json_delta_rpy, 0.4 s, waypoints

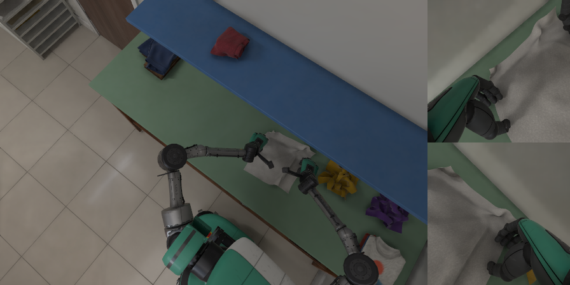R 633 -16 18, 1 -1 -100, 99 14 1, 40, tips 15 20 124, 21 74 125, 4 74 125, -12 75 122, -27 77 109. L 602 206 17, 1 0 -100, -100 -1 -1, 41, tips 15 -19 124, 21 -74 125, 4 -75 125, -12 -75 121, -28 -76 109. Base. Camera 218 193 1219, 21 17 -96, 60 -80 0

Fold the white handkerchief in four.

{"right": {"position": {"x": 0.5, "y": 0.1, "z": -5.6}, "thumb": {"thumb_x": -0.1, "thumb_y": 0.0, "thumb_z": 0.0}, "index": {"index_x": -0.1, "index_y": 0.7, "index_z": 0.0}, "middle": {"middle_x": 0.0, "middle_y": 0.1, "middle_z": 0.0}, "ring": {"ring_x": -0.3, "ring_y": -0.6, "ring_z": -0.1}, "little": {"little_x": 0.1, "little_y": 0.1, "little_z": 0.0}}, "left": {"position": {"x": 0.1, "y": -0.3, "z": -6.0}, "thumb": {"thumb_x": 0.2, "thumb_y": 0.0, "thumb_z": -0.3}, "index": {"index_x": 0.0, "index_y": 0.1, "index_z": 0.0}, "middle": {"middle_x": 0.0, "middle_y": -0.2, "middle_z": 0.0}, "little": {"little_x": 0.0, "little_y": -0.2, "little_z": 0.0}}}
